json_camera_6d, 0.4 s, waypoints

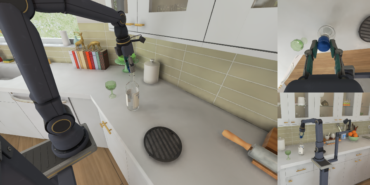R -44 -131 602, 16 69 71, 49 56 -66, 33. Camera 512, 0 -83 -56
{"arm": {"position": [-0.044, -0.131, 0.602], "rotation": [0.854, -0.457, 0.249, 0.494, 0.561, -0.664], "gripper": 0.033}}

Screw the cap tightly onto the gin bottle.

{"arm": {"position": [-0.041, -0.131, 0.607], "rotation": [0.871, -0.338, 0.356, 0.487, 0.510, -0.709], "gripper": 0.000}}
